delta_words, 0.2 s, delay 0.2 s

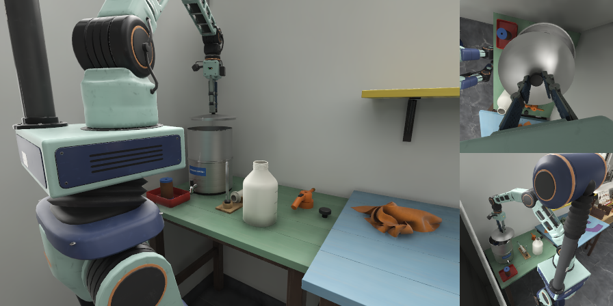R -70 17 1050, 0 100 -1, 14 1 99, 30. Base. Camera 388, 0 20 98, 100 1 0

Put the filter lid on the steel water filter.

R left 18 down 32 away 29 tipaway 1 ccw 9 close 30 B500500500
